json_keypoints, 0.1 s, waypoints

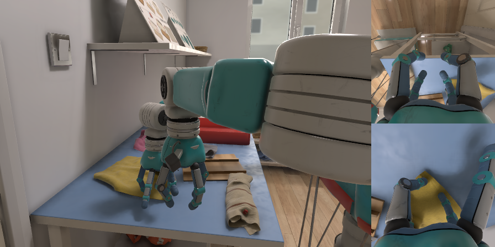R 566 19 13, 0 6 -100, 100 -6 0, 34, tips 0 -24 123, 96 0 108, 0 24 123, -94 0 110. L 467 197 110, 0 0 -100, 74 67 0, 44, tips 0 29 123, 29 0 123, 0 -29 123, -29 0 123. Base. Camera 405 646 371, 12 -96 -24, -99 -13 0
{"right": {"points": [565.7, 11.9, 132.9, 539.2, 21.0, 13.1, 593.4, 17.6, 13.1], "thumb": [0.0, -23.9, 123.2], "index": [96.2, 0.0, 108.4], "middle": [0.0, 23.8, 123.2], "ring": [-94.2, 0.0, 110.3]}, "left": {"points": [467.4, 196.2, 229.9, 491.0, 218.4, 110.0, 443.6, 175.2, 109.8], "thumb": [0.0, 29.0, 123.4], "index": [29.2, 0.0, 123.2], "middle": [0.0, -28.6, 123.4], "ring": [-29.3, 0.0, 123.1]}, "base": [0.0, 0.0, 0.000]}

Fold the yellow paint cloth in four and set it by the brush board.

{"right": {"points": [560.0, 34.1, 133.0, 532.0, 38.0, 12.9, 589.8, 33.1, 13.2], "thumb": [0.0, -26.9, 124.4], "index": [96.3, 0.0, 108.3], "middle": [0.0, 24.9, 123.6], "ring": [-96.1, 0.0, 108.9]}, "left": {"points": [467.6, 196.0, 229.3, 491.9, 218.2, 109.4, 443.8, 174.4, 109.2], "thumb": [0.0, 29.1, 123.4], "index": [29.7, 0.0, 123.1], "middle": [0.0, -28.4, 123.4], "ring": [-29.6, 0.0, 123.0]}, "base": [0.1, 0.0, 0.000]}
